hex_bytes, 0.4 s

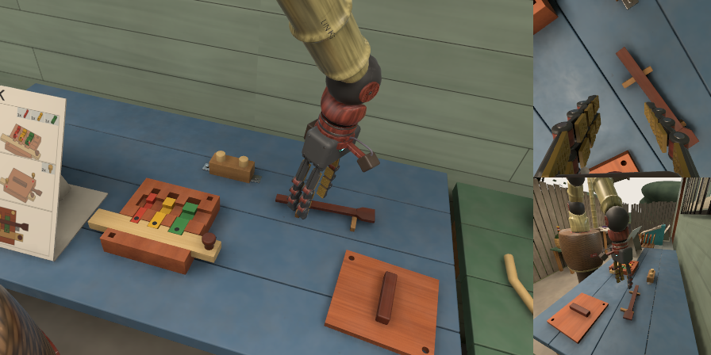R 126 564 584, -8 99 8, 72 1 69, 62. Camera 1450, 4 66 75, 100 -7 0

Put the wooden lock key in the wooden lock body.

520BEB7B88A8883323879
